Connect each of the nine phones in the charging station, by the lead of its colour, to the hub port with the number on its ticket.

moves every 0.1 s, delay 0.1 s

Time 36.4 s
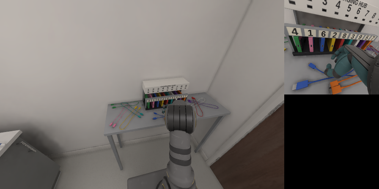C536 R546646393452585522540500592010t515523591i514556592m505536562e532562301

hold
hold
hold
hold
R493504502500501500500
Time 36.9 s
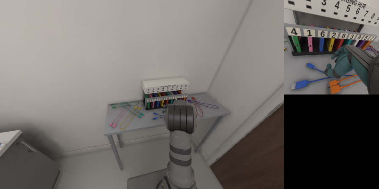C536 R546646393452585521540500592010t515523591i514556592m505536562e532562301

R485510504500502500500
R474517507500503500500
R468521508500503500500
R467522508500503500500
R470522507499503500500
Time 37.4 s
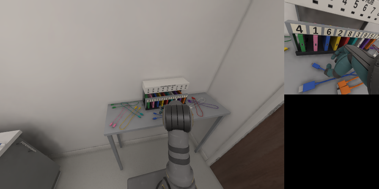C536 R537652395452585523543500590010t515523591i514556592m505536562e529564304

R480520505
R489517503500501500500
R497514501
R500510501
R501508500
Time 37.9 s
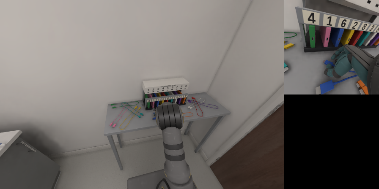C536 R530660397453585524545500589010t515523591i514556592m505536562e525568308

R500505501
R500503500
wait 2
Rt500503500i500497500
Rt500505500i501495500
hold
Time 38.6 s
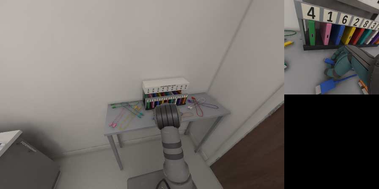C536 R530662397453585524545500589009t515524590i515554591m505536562e524568309

Ri501495500
Ri500495500
Rt499497500i499500500
Rt499501498i500497498m500500499
Rt500506496i501494496m500500497
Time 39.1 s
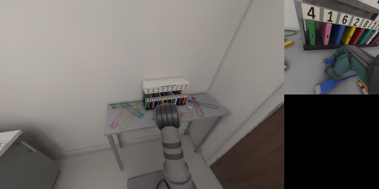C536 R530662397453585524545500589004t515526590i515550591m505536562e524568309

Rt501509496i502491495
R500497500t500507497i501494497m500500497
R501492500t500508497i501493496m500500497
R502485500t500506497i501494497
R503480499t500503499i500497499m500500497
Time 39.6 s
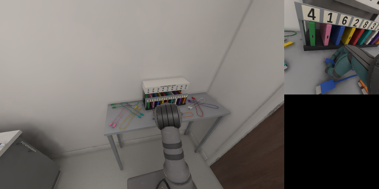C536 R531660397453585524545500589003t515527589i515549591m505536557e525567308

R504479499t500502499i500498499
R504481499m500500497
R503488499t501504499i501495498
Rm500500498
Rm500501498
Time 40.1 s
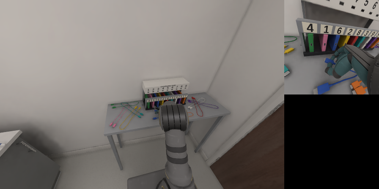C536 R532653396453585524545500589003t515527590i515549591m505536554e527564304

hold
hold
R501499501498501503500t500507497i501494497
R502498502495503506500i501493497
R504497503490506512500t500508497
R504497504485508517500t501508497
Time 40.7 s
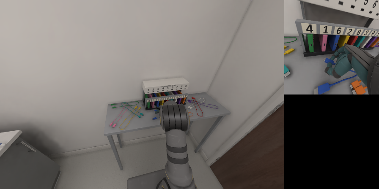C536 R532653396450584522547505588003t515527590i515549591m505537553e529564304

R506498504481510521500
R507499504479511523500
R508499504479512523500
R507498504480512523500
R506498504481512521500t501509496i502491495
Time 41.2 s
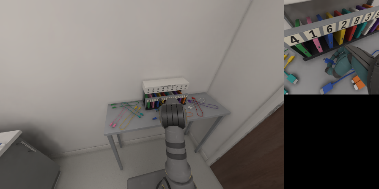C536 R534651398428568510551544573003t515527590i515549592m505537553e530570311

R505498503483511520500t501508497
R505499503484511519500i502492496e507517515
R505499503486510518500
R504499503487510517500
R504499502488509516500t501507497
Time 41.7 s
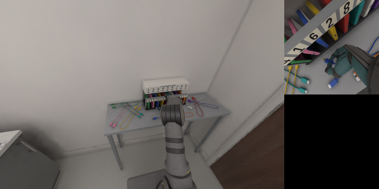C536 R535650399412546508544575550003t515528590i517549592m505537553e533577317

R504499501488509515500
R503499501488508514500
R503499502489508514500
R503499502490508513500
R503499501490508513500
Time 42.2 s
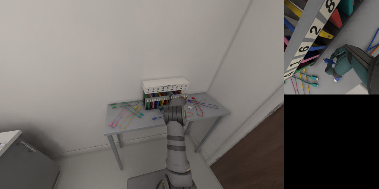C536 R536649400405528514530590530003t515528590i517549592m505537553e538582321

R502499501490508512500
R502499501490508512500
R502499501491508512500
R502499501491507511500
R502499501491507511500
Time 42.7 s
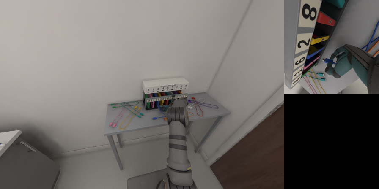C536 R537648401403512523515598513003t515528590i517549592m505537553e542585322

R502499501491507511500
R502499501492507511500
R501499500493507510500
R501499501494506508500
R501499500495505506500
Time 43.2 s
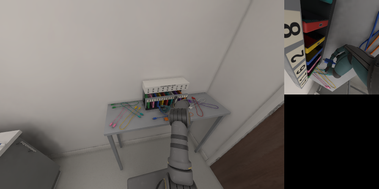C536 R538647401405500532500600499003t515528590i517549592m505537553e545587323

R501499500496503504500
hold
R500500500
hold
hold
hold
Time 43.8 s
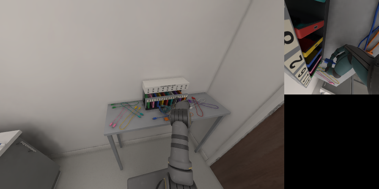C536 R538647402406498535495600495003t515528590i517549592m505537553e545588323

Rt502507497
hold
hold
hold
R500499504498500500500
R500499508496499500500
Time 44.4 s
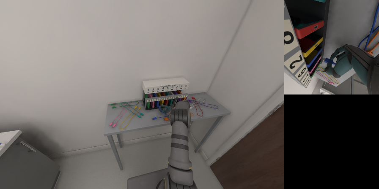C536 R538647402406498535495600495003t516527590i517548592m505537553e546588323

R500499512494498500500
R500499512494498499500
R500499510
R499500508
R499499505
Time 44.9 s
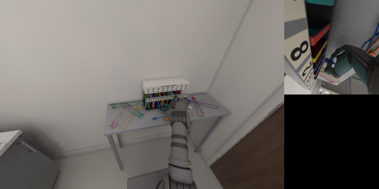C536 R538647406406501533497599488003t516527590i517548592m505537553e547595326

R499499504
R500500503500500501500
R500502502499500501500
R499501502498500501500t502508497i500491495
R499498502497500501500t502510496i500490494
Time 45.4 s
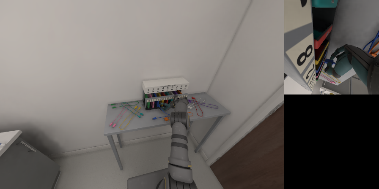C536 R538647408406501533496599487003t516527590i516548592m505537553e548597326

R499498502497500501500t503512495i502489493
R499499503498500501500t503514493i503488492
R499501502499500501500t502515492i503486491
Rt503517491i504485490
hold
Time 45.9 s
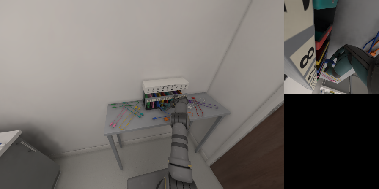C536 R538647408406500533495599484003t516527590i515548592m505537553e549598327

R498500502t503517491
hold
hold
Rt503521488i504481486
R499500503t504522487i505481485
